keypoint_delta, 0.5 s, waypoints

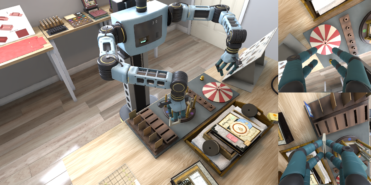R 125 702 523, 0 100 -1, -30 1 96, 4, tips 19 -11 131, 19 9 131, -19 10 131, -19 -10 131. L 453 682 816, 0 100 0, -99 0 -17, 36, tips 19 26 131, 19 -26 131, -19 -26 131, -19 26 131. Base. Camera 870, -5 71 70, 100 7 0

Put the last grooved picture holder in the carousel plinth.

R536424574489500507509499499t500504499i500491496m500493497r500508497 L500500500505500500496500499t500500500i500501500m500500500r500500500 B500500500
